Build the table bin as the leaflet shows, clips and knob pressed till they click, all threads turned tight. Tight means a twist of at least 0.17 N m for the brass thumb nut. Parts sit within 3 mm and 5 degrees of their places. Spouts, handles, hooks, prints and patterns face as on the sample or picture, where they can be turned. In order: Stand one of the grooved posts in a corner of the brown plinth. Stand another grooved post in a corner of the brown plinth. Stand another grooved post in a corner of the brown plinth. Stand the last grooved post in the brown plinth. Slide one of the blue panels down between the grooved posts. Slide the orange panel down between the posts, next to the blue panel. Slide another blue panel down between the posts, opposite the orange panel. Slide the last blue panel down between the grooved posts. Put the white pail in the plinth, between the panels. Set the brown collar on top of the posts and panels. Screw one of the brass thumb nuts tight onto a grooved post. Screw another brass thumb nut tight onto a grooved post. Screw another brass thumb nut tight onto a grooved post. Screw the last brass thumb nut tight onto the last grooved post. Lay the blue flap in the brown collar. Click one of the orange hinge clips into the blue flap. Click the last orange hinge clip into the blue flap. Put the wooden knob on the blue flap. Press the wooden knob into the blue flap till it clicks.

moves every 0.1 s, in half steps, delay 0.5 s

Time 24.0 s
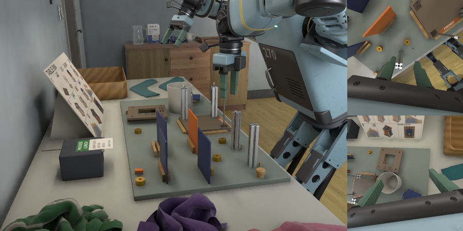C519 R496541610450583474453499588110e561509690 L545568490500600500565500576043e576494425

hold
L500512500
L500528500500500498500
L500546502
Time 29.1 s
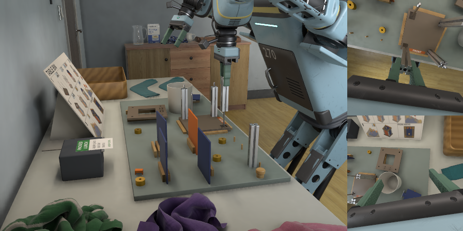C519 R496541610450583474453499588110e561509690 L546570525501600499481501598021e553484455

hold
hold
L500502500500500500518
hold
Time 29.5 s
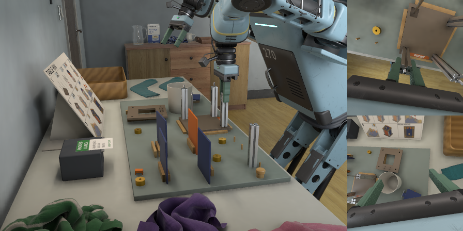C519 R496541610450583474453499588110e561510690 L546582525501600499481501598021e549491457

hold
L500500500
L500492500
L500480500
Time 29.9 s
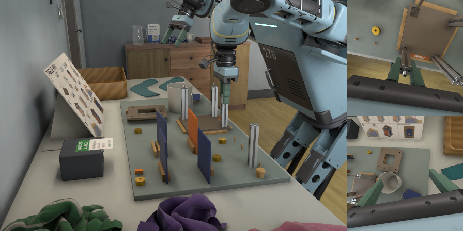C519 R496541610450583474453499588110e561510690 L546583525501600499481501598023e549491457

L498458500
L500432498
L501422486e534454475
L505434466500502500500
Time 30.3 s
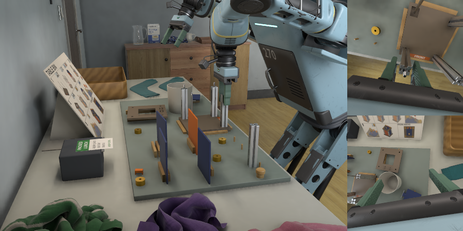C519 R496541610450583474453499588110e561510690 L546583525501600499481501598039e548492457

L507456438500504500500
L512482407500506500500
L513500389500506500504e579520398
L514506383500506500500e590528401
